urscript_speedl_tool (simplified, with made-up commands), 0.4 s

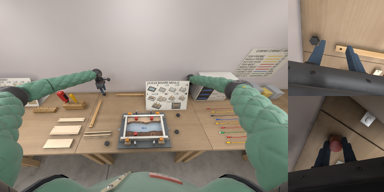R 485 807 822, 0 100 0, 72 0 -69, 26. L -419 690 729, 0 100 0, 0 0 -100, 47. Base. Head 0 46. Camera 831, 0 72 69, 100 0 0

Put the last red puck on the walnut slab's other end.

right: speedl(in_tool([-0.003, 0.001, -0.005, 0.00, 0.00, 0.00]), a=5)
right: rq_move(255)
left: speedl(in_tool([0.000, -0.001, 0.001, 0.00, 0.00, 0.00]), a=5)
left: rq_move(146)
set_base([0.000, 0.000, 0.000])
set_head([0.00, 0.00])
